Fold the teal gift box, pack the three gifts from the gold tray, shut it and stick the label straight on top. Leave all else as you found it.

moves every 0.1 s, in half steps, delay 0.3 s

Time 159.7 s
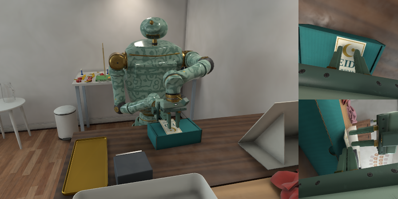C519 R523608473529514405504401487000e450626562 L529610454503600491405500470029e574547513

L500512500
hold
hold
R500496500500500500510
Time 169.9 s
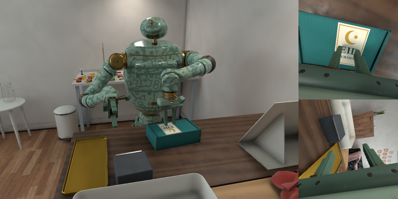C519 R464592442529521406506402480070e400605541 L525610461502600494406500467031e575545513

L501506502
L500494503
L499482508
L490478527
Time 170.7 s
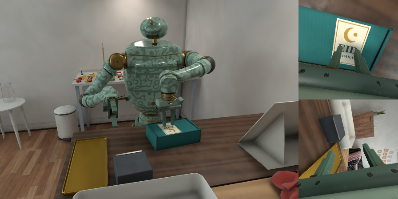C519 R464592442529521406506402480070e400605541 L523609466502600493406500467031e577544514

L499518508
L500510503
hold
hold
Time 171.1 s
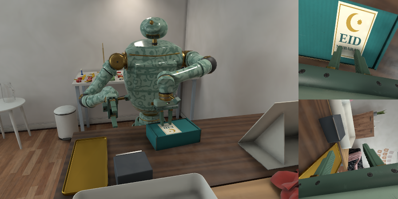C519 R464592442529521406506402480070e400605541 L521612469502600493406500467031e578545514

L501492502
L501478502500500500506
L511458502497506500500
L526446505495514496507
L553454510491528492500
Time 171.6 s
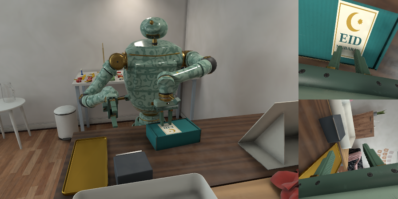C519 R464592442529521406506402480070e400605541 L521611470502600494406500467033e578544514

L577470512487540490507
L594480515484548489500
L599484516484552489508
L600484517483554488500
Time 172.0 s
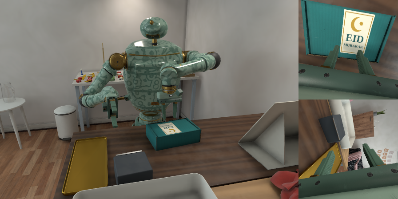C519 R464592442529521406506402480070e400605541 L529602471504599487402502481051e590538517

L599486518483554488507
L598486517483554488500
L599484516483552488505
L596484518483550488500
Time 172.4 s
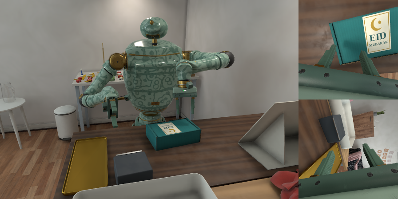C519 R464592442529521406506402480070e400605541 L550598475504596473402510520066e612540528

L588486517483548488500
L567490512487538490500
L546494508492524493500
L521496504496512498500
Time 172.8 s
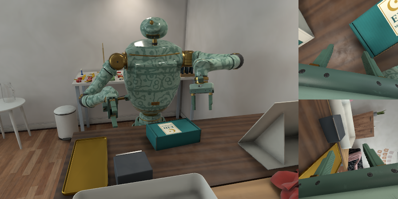C519 R464592442529521406506402480070e400605541 L571595479499591460418523553071e631546547

hold
hold
L500500500
hold
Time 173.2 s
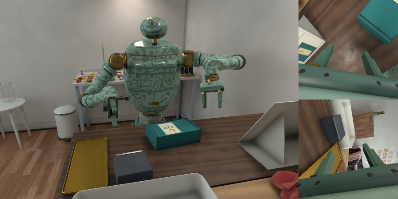C519 R464592442529521406506402480070e400605541 L579594480495589455429529564071e635547554

hold
hold
hold
hold
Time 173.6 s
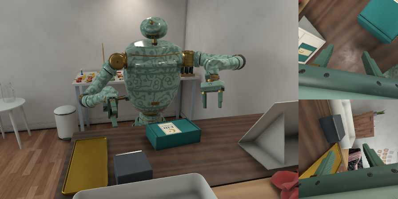C519 R464592442529521406506402480070e400605541 L579594480495589455429529564071e635547554

hold
hold
hold
hold
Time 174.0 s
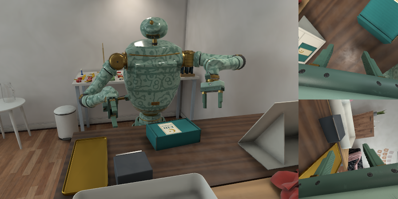C519 R464592442529521406506402480070e400605541 L579594480495589455429529564071e635547554

done
